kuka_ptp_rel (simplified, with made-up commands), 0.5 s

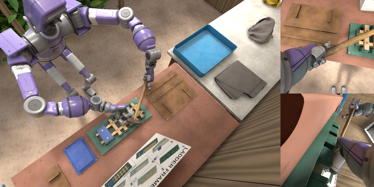R joints 115 28 -100 86 -22 -37 28, 747 -33 853, 96 -22 -15, 23 97 5, 6, tips 17 32 106, 18 62 108, 7 43 72, -10 40 65. L joints 137 41 -110 65 114 -74 53, 618 214 844, -44 -51 -74, -72 -29 63, 0, tips 65 -97 78, 22 -38 62, 5 -41 52, -12 -41 47. Torso joints 272. Base. Camera 902 -226 1770, -23 37 -90, 75 65 8

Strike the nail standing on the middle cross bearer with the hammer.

R: PTP_REL {A1 9.18, A2 1.54, A3 -5.36, A4 8.65, A5 14.30, A6 -4.53, A7 -8.81}
R: GRIP(6.6)
R: SET_middle({middle_x -0.5, middle_y 0.0, middle_z 0.9})
L: PTP_REL {A1 -0.14, A2 -0.03, A3 -0.02, A4 -0.06, A5 0.00, A6 0.08, A7 -0.05}
SET_torso({t1 0.9})
